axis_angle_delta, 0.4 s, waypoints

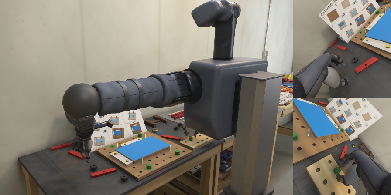R 405 -217 39, 0 0 -100, 85 52 0, 31, tips 14 24 125, 24 70 125, 6 69 125, -10 40 66, -21 39 59. L 387 427 97, 0 0 -100, -99 14 0, 38, tips 15 -20 124, 24 -73 125, 6 -73 126, -10 -40 66, -21 -39 60. Base. Camera -557 763 628, 79 -55 -26, -57 -82 0

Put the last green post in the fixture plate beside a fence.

right position: -0.1 0.0 -1.9; rotation: 0.20 0.19 0.96 0.6; gripper: 1.3; thumb: 0.1 1.1 0.0; index: 0.0 -1.0 0.0; middle: 0.0 -1.0 0.0; little: 0.0 0.0 0.0
left position: 0.0 0.0 0.0; gripper: 3.7; thumb: 0.1 0.0 0.0; index: 0.1 0.1 0.0; middle: 0.0 0.0 0.0; little: 0.1 0.0 0.0
base: 0.0 0.0 0.0
